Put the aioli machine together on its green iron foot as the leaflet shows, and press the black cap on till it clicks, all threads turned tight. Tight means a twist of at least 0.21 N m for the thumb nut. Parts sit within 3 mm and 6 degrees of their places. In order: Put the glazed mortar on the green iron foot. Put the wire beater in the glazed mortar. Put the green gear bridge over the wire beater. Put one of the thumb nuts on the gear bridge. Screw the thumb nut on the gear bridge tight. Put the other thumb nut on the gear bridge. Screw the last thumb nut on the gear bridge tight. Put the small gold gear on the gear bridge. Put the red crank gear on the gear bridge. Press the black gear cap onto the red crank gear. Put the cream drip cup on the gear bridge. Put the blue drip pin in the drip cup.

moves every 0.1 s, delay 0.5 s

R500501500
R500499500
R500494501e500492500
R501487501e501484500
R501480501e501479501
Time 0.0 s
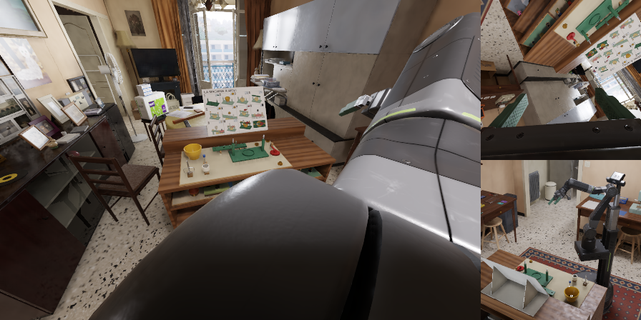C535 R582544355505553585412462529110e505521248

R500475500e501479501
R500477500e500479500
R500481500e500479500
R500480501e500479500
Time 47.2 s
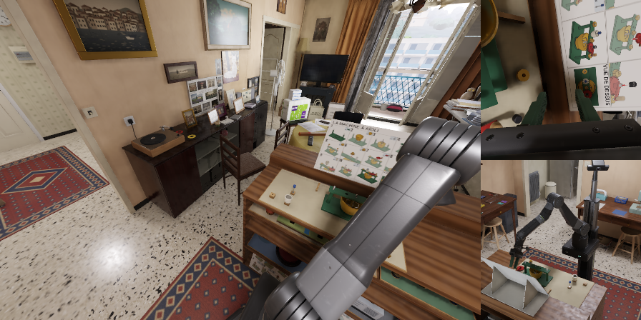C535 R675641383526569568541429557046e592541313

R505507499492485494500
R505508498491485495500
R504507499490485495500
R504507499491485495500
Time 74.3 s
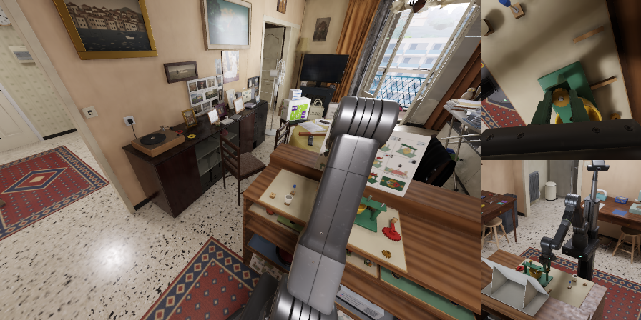C535 R613642391500600500585500552027e562535331

R500499499500502500500
R499501499
hold
hold
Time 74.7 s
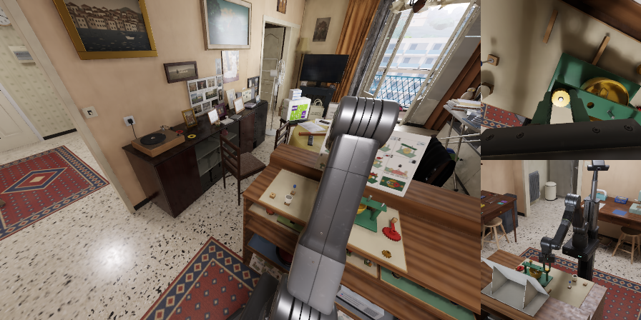C535 R613643391500600500599500483027e562535331

hold
hold
R500500499501478500500
R500500499501456500500
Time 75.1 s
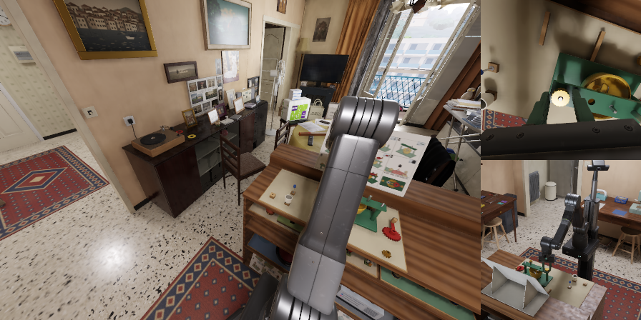C535 R613642391500600500598500478036e562535331

R499500499500448500500
R499501499500448500500
R500501499500447500500
R500500499500447500500
R500500499500447500500
R499500499500447500500
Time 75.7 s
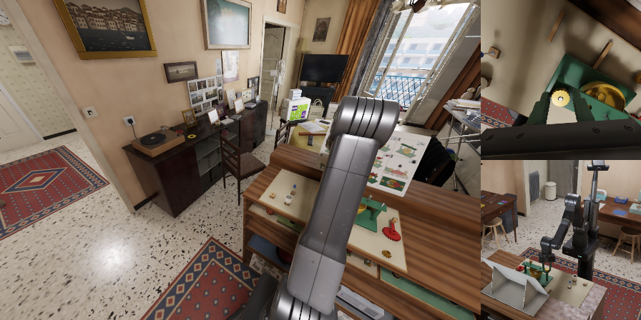C535 R613642391500600500600500510036e562535331

R499501499500448500500
R499501499500448500500
R500501499500447500500
R500500499500447500500
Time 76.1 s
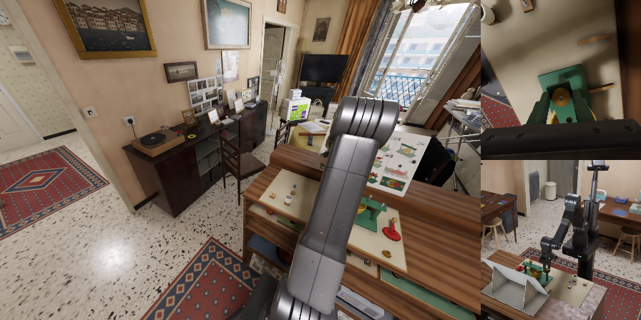C535 R613642391500600500564500577036e562535331

R500500499500447500500
R499500499500447500500
R499500500500447500500
R500500500500448500500
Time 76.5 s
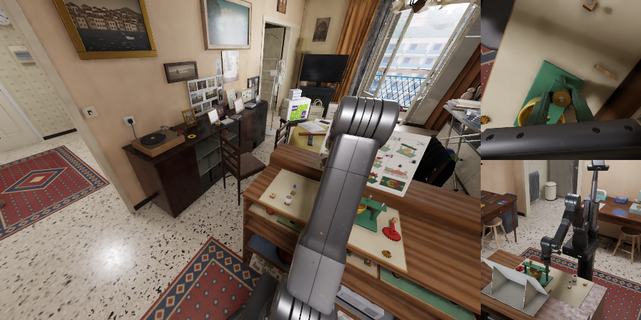C535 R613642391500600500491500600036e562535331

R500501499500448500500
R500501498500447500500
R499500499500447500500
R499500499500447500500
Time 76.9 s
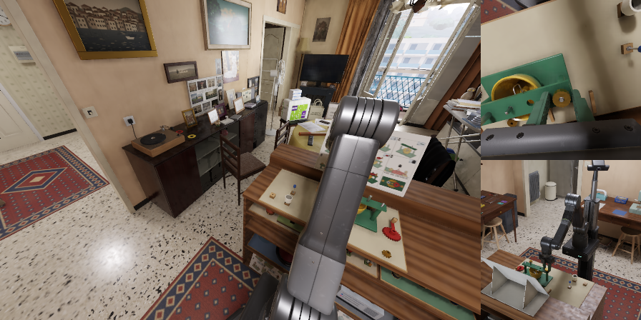C535 R613642391500600500423500563036e562535331

R499501499500447500500
R500501499500447500500
R500500499500448500500
R500500499500448500500
